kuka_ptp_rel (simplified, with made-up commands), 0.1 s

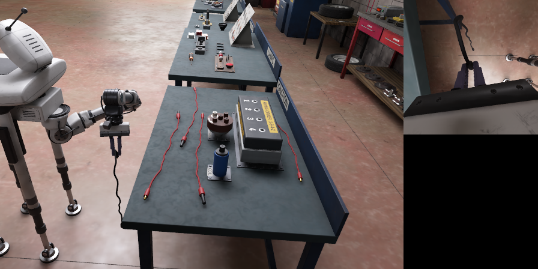R joints -35 102 54 117 -115 -98 -13, 575 -210 770, 6 -29 -95, -98 -21 0, 13. Torso joints 242. Base. Camera 915 -1201 1502, 0 85 -53, 100 4 6

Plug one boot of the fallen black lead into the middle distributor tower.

PTP_REL {A1 0.12, A2 0.23, A3 -0.77, A4 -0.88, A5 -0.51, A6 0.05, A7 -0.17}
GRIP(0.2)
